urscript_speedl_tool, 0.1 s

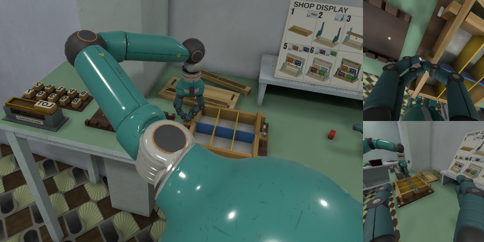R 505 443 595, -71 7 70, 70 1 72, 126, tips 0 -75 146, 12 74 147, -12 74 147. L 51 609 781, 1 100 0, 99 -1 11, 0, tips 0 8 143, 12 -12 147, -12 -1 144. Base. Camera 691, 3 63 78, 100 -5 0

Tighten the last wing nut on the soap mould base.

speedl(in_tool([0.000, 0.000, 0.000, 0.00, 0.00, 0.00]), a=5) # right
rq_move(0) # right
set_thumb([0.000, 0.000, 0.000]) # right
set_index([0.000, 0.000, 0.000]) # right
set_middle([0.000, 0.000, 0.000]) # right
speedl(in_tool([-0.001, 0.009, 0.000, -0.07, 0.03, 1.10]), a=5) # left
rq_move(255) # left
set_thumb([0.000, 0.000, 0.000]) # left
set_index([0.000, 0.000, 0.000]) # left
set_middle([0.000, 0.000, 0.000]) # left
set_base([0.000, 0.000, 0.00])
